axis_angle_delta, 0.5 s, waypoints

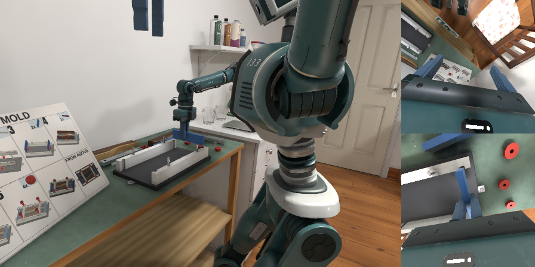R 327 -355 930, 0 0 -100, -49 -87 0, 11. L 332 252 1309, 0 0 -100, 0 100 0, 110. Base. Camera 223 721 1262, 3 -96 -28, -100 -4 4

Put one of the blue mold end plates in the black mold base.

right position: 0.0 0.0 -1.1; rotation: -0.30 -0.74 -0.60 0.8; gripper: 0.0
left position: 0.0 0.0 0.0
base: 0.0 0.0 0.0
